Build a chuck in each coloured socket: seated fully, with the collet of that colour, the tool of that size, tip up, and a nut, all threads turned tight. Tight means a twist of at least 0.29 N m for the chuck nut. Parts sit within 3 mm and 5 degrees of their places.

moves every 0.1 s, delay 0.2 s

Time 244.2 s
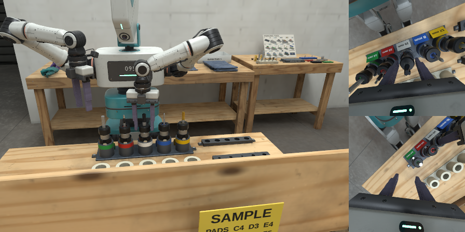C522 R409595493500600500576500436059e338522519 L468622501500600500600500496059e536530519

L500474500
L500462500
L501454500
L504452501
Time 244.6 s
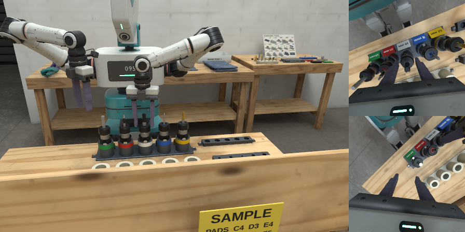C522 R409595493500600500577500436059e338522519 L468614501500600500600500495059e537527522

L510456502e508485518
L525473504
L537491505
L536503505
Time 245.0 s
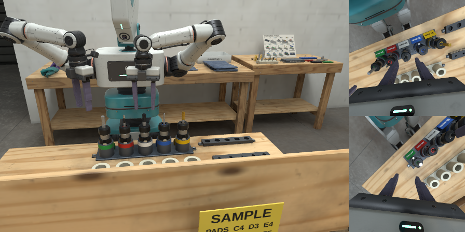C522 R409595493500600500577500436059e338522519 L471594502500600500600500495059e543521530

L526507504
L513505503
hold
hold
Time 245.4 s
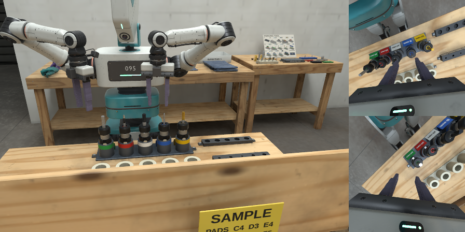C522 R409595493500600500577500436059e338522519 L485595504500600500600500496059e553526536

hold
hold
hold
hold
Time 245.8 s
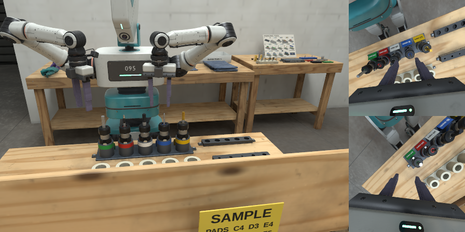C522 R409595493500600500576500436059e338522519 L485595504500600500600500495059e553525536

hold
hold
hold
hold
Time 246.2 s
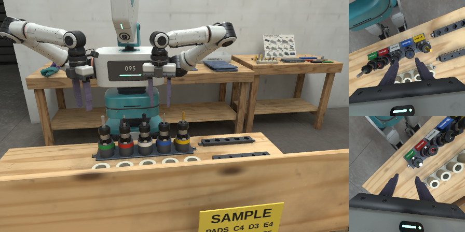C522 R409595493500600500577500436059e338522519 L485595504500600500600500495059e553525536

hold
hold
hold
hold
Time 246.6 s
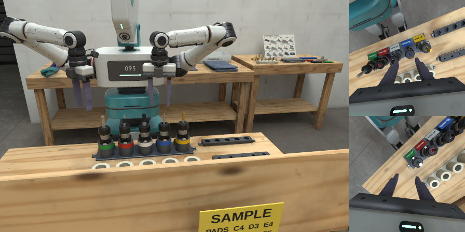C522 R409595493500600500577500436059e338522519 L485595504500600500600500495059e553525536

done
